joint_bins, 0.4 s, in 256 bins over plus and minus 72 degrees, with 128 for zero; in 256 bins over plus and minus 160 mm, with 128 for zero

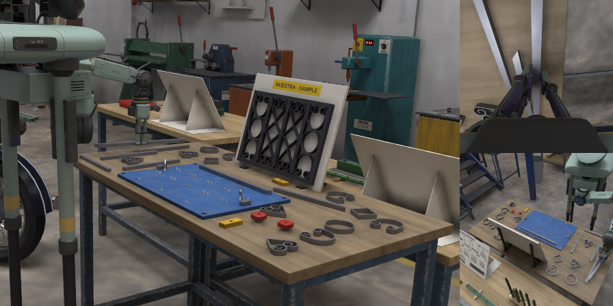R joints -66 119 109 83 -122 -77 -168, 741 256 888, -1 0 -100, 36 93 0, 14. Torso joints 618. Base. Camera -837 -1444 1359, 77 60 -22, 62 -78 4

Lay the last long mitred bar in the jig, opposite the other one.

121 114 96 142 147 106 172 0 129 128 128 128
